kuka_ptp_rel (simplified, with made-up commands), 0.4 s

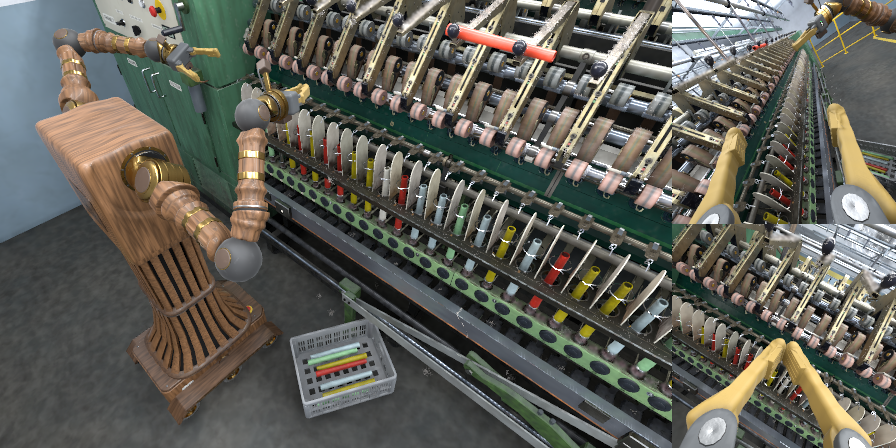R joints 141 100 87 131 87 53 17, 403 -371 1278, 95 29 -15, 31 -94 14, 0. L joints 146 60 51 128 31 -17 64, 394 69 1237, 27 -96 -7, -91 -23 -34, 100. Torso joints 362. Camera -194 -1046 1683, 52 49 -70, 68 -73 -2

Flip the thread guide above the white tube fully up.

R: PTP_REL {A1 -6.74, A2 -2.38, A3 -9.08, A4 -3.36, A5 -10.43, A6 -5.41, A7 5.70}
L: PTP_REL {A1 0.45, A2 0.12, A3 -0.28, A4 0.13, A5 -0.11, A6 -0.08, A7 0.27}
